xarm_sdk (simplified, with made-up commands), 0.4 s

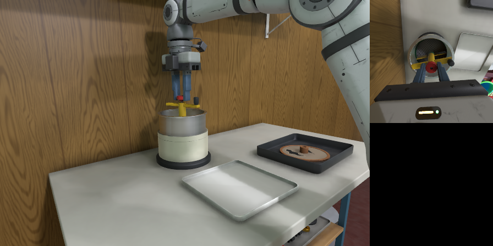R 600 -52 194, -1 0 -100, -100 -1 1, 29. Camera 136 413 262, 68 -70 -22, -72 -69 -3
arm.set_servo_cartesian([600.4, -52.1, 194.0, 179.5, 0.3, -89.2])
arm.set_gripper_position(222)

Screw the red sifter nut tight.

arm.set_servo_cartesian([600.7, -51.9, 193.9, 179.4, -0.8, -143.2])
arm.set_gripper_position(146)
